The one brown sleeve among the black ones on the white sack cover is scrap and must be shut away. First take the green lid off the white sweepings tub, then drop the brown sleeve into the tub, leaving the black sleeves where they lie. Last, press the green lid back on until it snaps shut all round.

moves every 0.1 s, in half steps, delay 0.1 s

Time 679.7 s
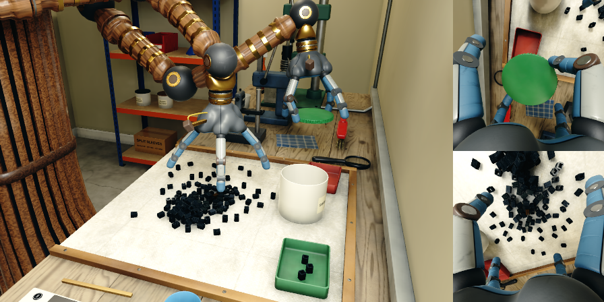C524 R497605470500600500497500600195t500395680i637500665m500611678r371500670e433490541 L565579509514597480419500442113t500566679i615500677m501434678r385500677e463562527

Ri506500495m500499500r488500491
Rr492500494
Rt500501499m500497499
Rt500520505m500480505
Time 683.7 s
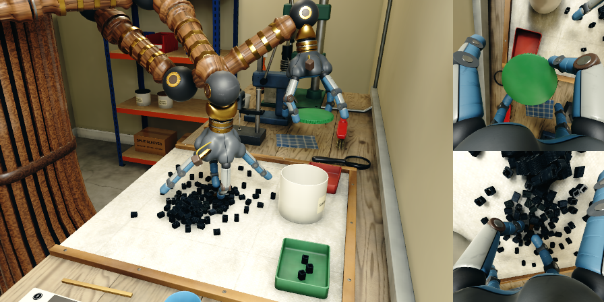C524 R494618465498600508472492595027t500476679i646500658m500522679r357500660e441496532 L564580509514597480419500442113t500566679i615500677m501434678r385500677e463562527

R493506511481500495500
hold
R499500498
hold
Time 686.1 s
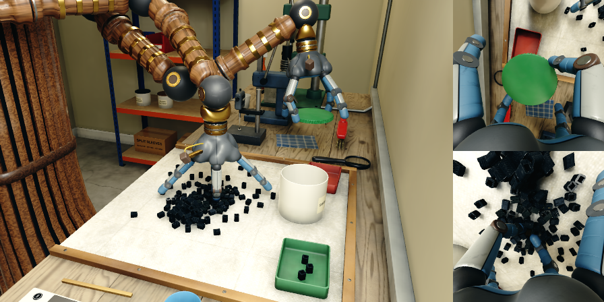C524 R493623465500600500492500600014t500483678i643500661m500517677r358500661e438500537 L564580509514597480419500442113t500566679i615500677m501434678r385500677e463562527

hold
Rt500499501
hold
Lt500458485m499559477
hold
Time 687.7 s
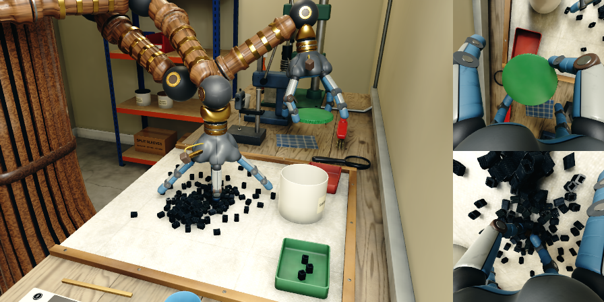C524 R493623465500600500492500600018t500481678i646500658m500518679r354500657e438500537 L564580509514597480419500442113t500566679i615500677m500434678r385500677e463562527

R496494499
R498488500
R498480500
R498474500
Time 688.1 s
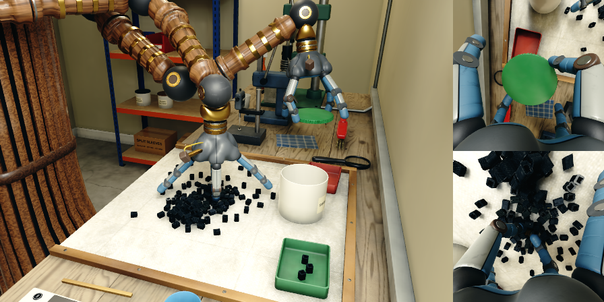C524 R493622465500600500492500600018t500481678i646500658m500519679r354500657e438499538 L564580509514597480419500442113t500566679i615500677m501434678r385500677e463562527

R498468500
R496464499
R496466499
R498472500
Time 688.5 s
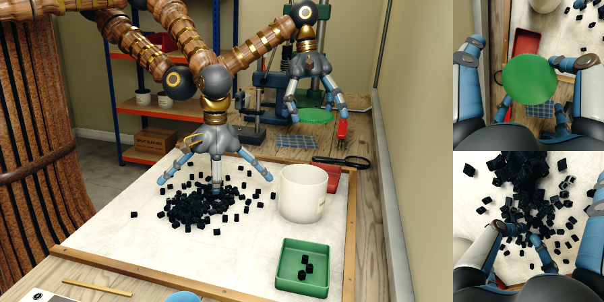C524 R493615465500600499492501600018t500481678i646500658m500519679r354500657e436494539 L564580509514597480419500442113t500566679i615500677m501434678r385500677e463562527

R499482498
hold
hold
hold
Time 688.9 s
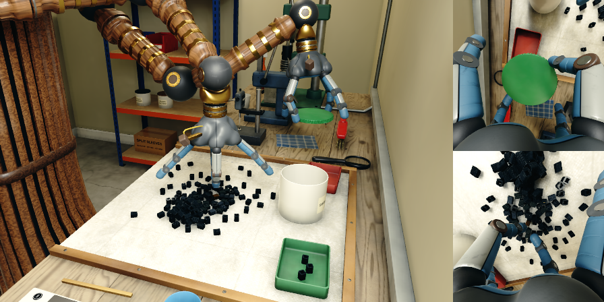C524 R493612465500600500492500600018t500481678i646500658m500519679r354500657e436493539 L564580509514597480419500442113t500566679i615500677m501434678r385500677e463562527

hold
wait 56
R498508500500490500500t500498500m500503500
R499518498500480500500
R499524498500480500500t500498501m500502500
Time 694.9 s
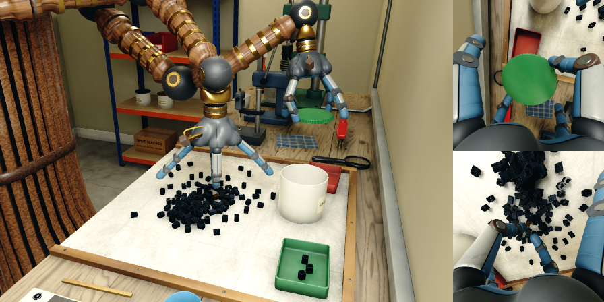C524 R493613465500600500487500599020t500480678i646500658m500520679r354500657e437494538 L564580509514597480419500442113t500566679i615500677m501434678r385500677e463562527

R499526498500484498500
R498524500500490498500
R496520499
R496516499
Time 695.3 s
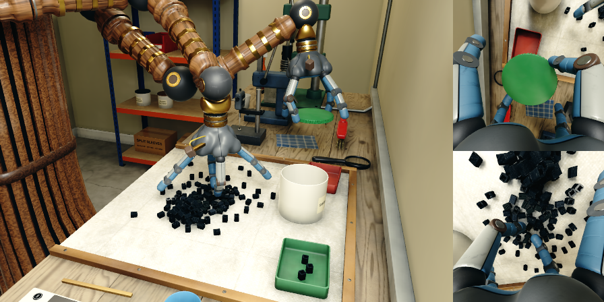C524 R494618464500600500477500597022t500479679i646500658m500521679r354500657e437497538 L565580509514597480419500442113t500566679i615500677m501434678r385500677e463562527

R498514500
R498512500
R498510500
R498508500
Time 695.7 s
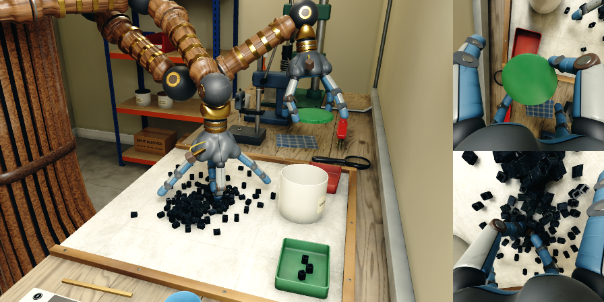C524 R493622464500600499477501597022t500479679i646500658m500521679r354500657e438499537 L564580509514597480419500442113t500566679i615500677m501434678r385500677e463562527

hold
hold
R496500499
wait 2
Rt500505500m500496500
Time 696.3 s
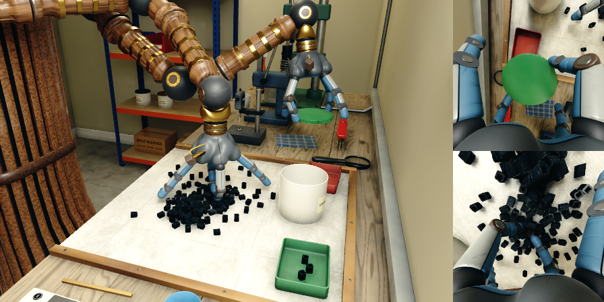C524 R493623464500600499477501597022t500479679i646500658m500521679r354500657e438500537 L564580509514597480419500442113t500566679i615500677m501434678r385500677e463562527

hold
R498500500t500505500m500495500
Rt500502499m500497499
Rt500506497i497500502m500492496r504500503
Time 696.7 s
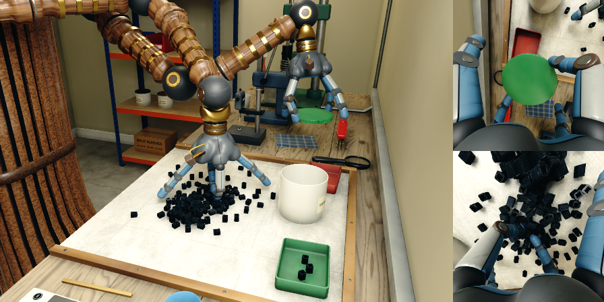C524 R493623464500600499477501597014t500484679i646500658m500517679r354500657e438500537 L564580509514597480419500442113t500566679i615500677m501434678r385500677e463562527

Rt500509495i493500506m500487493r507500506
Rt500510495i492500506m500487493r508500506
Ri492500506r508500506
Rt500508496i492500506r508500506
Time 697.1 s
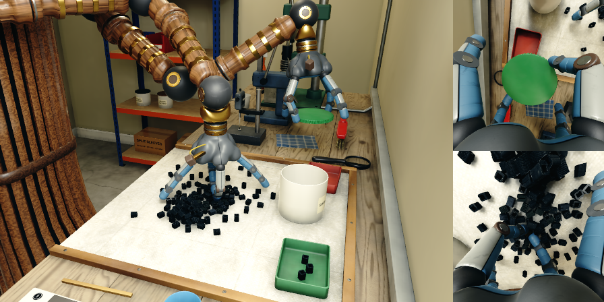C524 R494623464500600500477501597007t500487677i639500663m500514677r361500663e438500537 L564580509514597480419500442113t500566679i615500677m501434678r385500677e463562527

Ri492500505r508500505
Ri492500505r508500505
Ri492500505r508500505
R498494500i492500505r507500504
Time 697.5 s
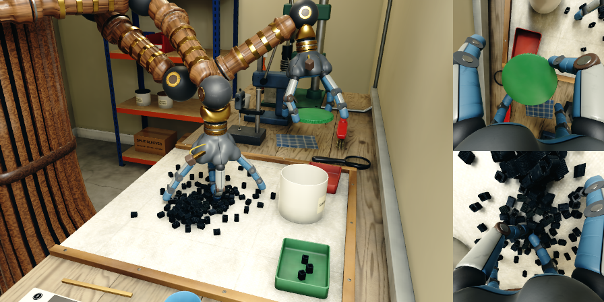C524 R493623464500600499477501597007t500487678i632500668m500514677r370500669e438500537 L564579509514597480419500442113t500566679i615500677m501434678r385500677e463562527

R496488499i492500505r507500504
R496480499i491500505r507500504
R498474500i491500504r506500503
R498468500r506500503
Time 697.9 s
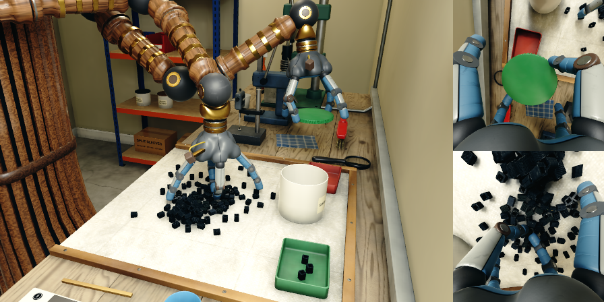C524 R493621464500600500477500597007t500487678i622500674m500514677r377500673e438498537 L565580509514597480419500442113t500566679i615500677m501434678r385500677e463562527

R499464498i496500502r506500503
R499466498 Lm499559478
R498472500
R496484499
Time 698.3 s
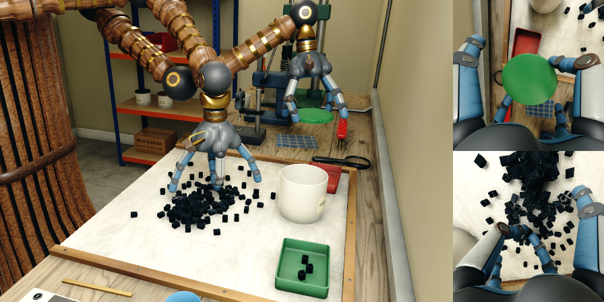C524 R494613465501600500477501597007t500487678i616500677m500514677r384500677e436493538 L564580509514597480419500442113t500566679i615500677m501434678r385500677e463562527

hold
hold
R509474496500504500500
R520446492500508498500
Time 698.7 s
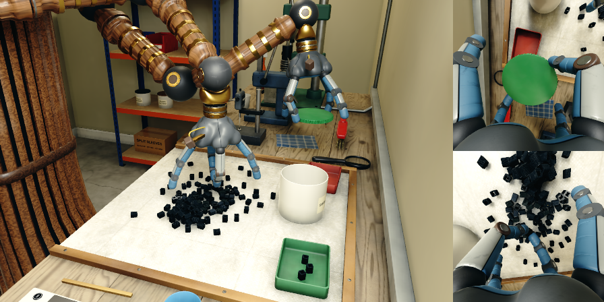C524 R493612465500600500477500597007t500487678i615500677m500514677r385500677e436493538 L564580509514597480419500442113t500566679i615500677m500434678r385500677e463562527

R531424491501512494500
R538414488499516494500
R551418485499520494500
R564430480500520492500
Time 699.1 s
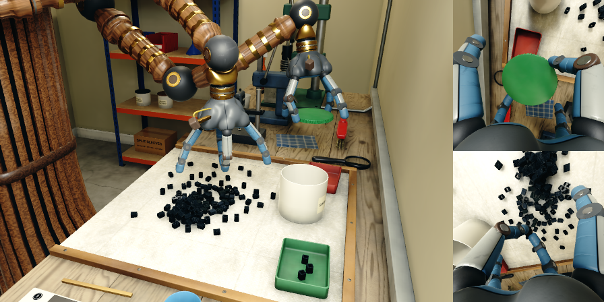C524 R500597463503600499485501599007t500487678i615500677m500514677r385500677e436485537 L564580509514597480419500442113t500566679i615500677m500434678r385500677e463562527

R581454478500522492500
R590474476500524490500
R595486473500524490500
R595492473500524490500 Lm501559478
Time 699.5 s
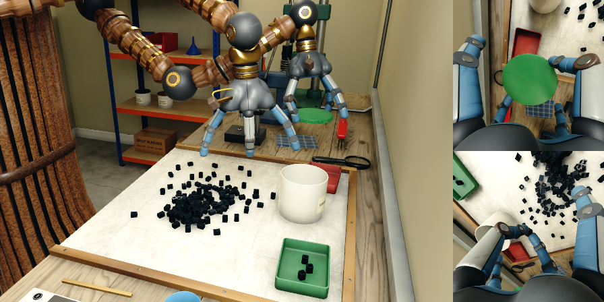C524 R518586458509600498503502600007t500487678i615500677m500514677r385500677e440484530 L564580509514597480419500442113t500566679i615500677m500434678r385500677e463562527

R592502475501524488500
R590514476501522488500
R575540479500516492500
R555560484501508494500
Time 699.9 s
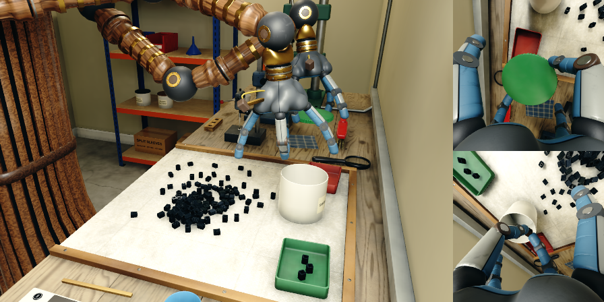C524 R541588452515599496522501598007t500487678i615500677m500514677r385500677e450494515 L564580509514597480419500442113t500566679i615500677m501434679r385500677e463562527

R533562489501504494500t500508495m502489494
R518548494
R504526499
R498506500
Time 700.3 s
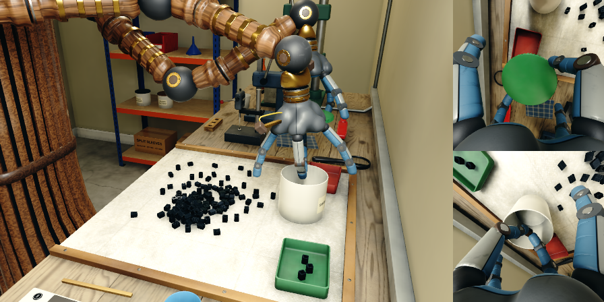C524 R548600450516599495525500597007t500488677i615500677m500514677r385500677e452502510 L565580509514597480419500442113t500566679i615500677m501434679r385500677e463562527

hold
hold
R498502500t500506497m501491496
Rt500502499m500497499
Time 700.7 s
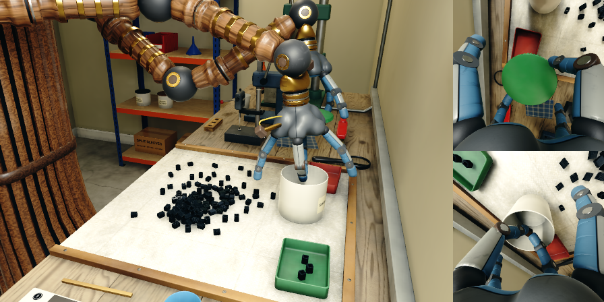C524 R548600450517598496525500597007t500488677i615500677m500514677r385500677e452502510 L564580509514597480419500442113t500566679i615500677m501434679r385500677e463562527

R496502499t500499500m500501500
Rt500499500
R496500499t500498499m500502499
Rt500498499m500502499
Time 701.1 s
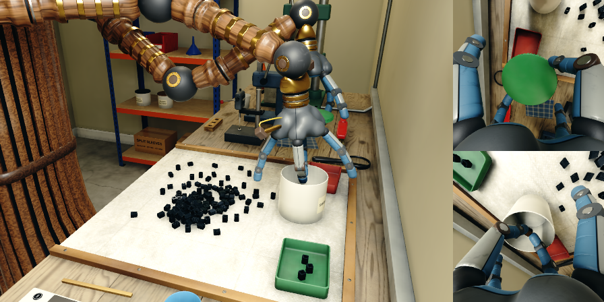C524 R548601450517598496525500597010t500486678i615500677m500516678r385500677e452502510 L564580509514597480419500442113t500566679i615500677m501434679r385500677e463562527

Rt500496500m500504500
Ri506500497m500503500r494500497
Rt500496501i517500491m500503501r482500491
Rt500497501i520500489m500502501r480500489
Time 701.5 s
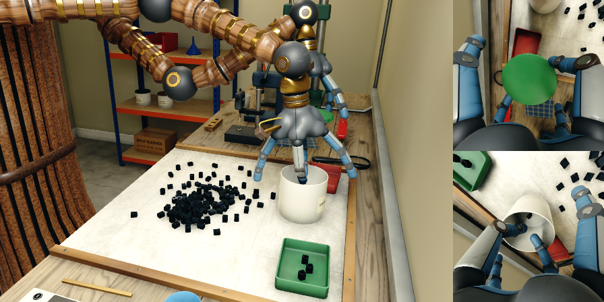C524 R548601450517598496525500597017t500482678i618500676m500519677r382500676e452502510 L564580509514597480419500442113t500566679i615500677m501434679r385500677e463562527

Ri519500488r484500490
Ri513500490r486500489
Ri509500492r489500491
Rt500499500i507500494
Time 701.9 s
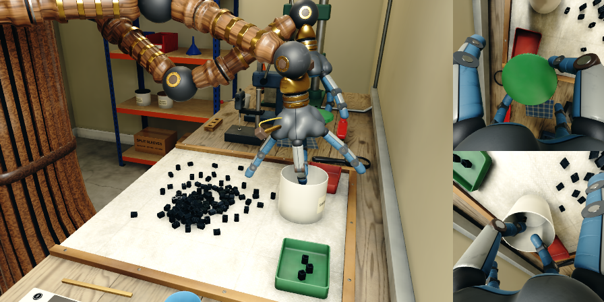C524 R548601450517598496525500597021t500480678i640500663m500520678r361500663e452502510 L564580509514597480419500442113t500566679i615500677m501434679r385500677e463562527

R496496499r496500497
Rr498500498
Ri501500499
Rm500501501
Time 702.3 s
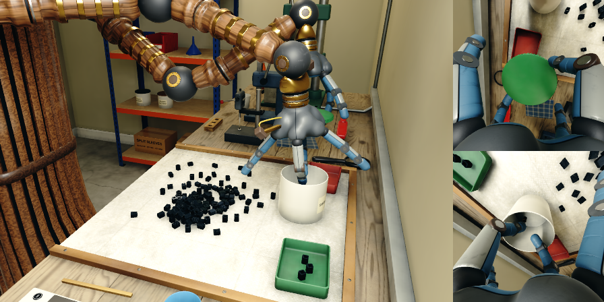C524 R548600450517598496525500597022t500479678i646500658m500520678r355500658e452502511 L564580509514597480419500442113t500566679i615500677m501434679r385500677e463562527

R494484499t500494501m500507501
R489456495t500488500m500512500r499500500
R476436482t500484500m500517500
R456430459t500482500m500519500
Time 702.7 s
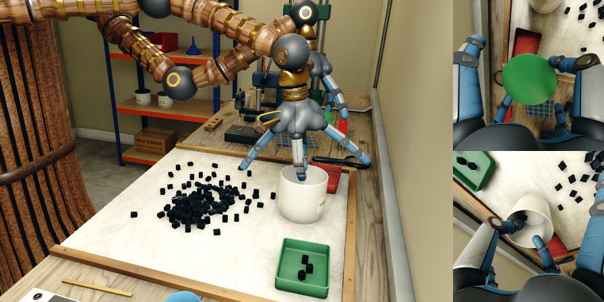C524 R546593448517598495525500597043t500468679i646500657m500530678r353500657e451497512 L565580509514597480419500442113t500566679i615500677m501434679r385500677e463562527

R440442439t500482500m500519500
R433460425t500482500m500519500
R429474419t500484500m500518500 L493502484
R427478417t500489500 L487506458
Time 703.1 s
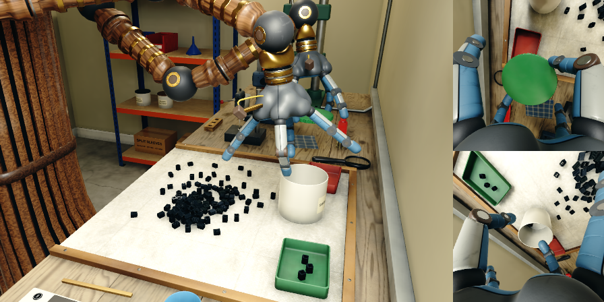C524 R534584436518598496525500597082t500448679i646500657m500550679r354500657e450489512 L564580509514597480419500442113t500566679i615500677m501434679r385500677e463562527

R427478417 L480510429
R429476418 L474514410
R429478419 L470518400
R432480424 L469518396
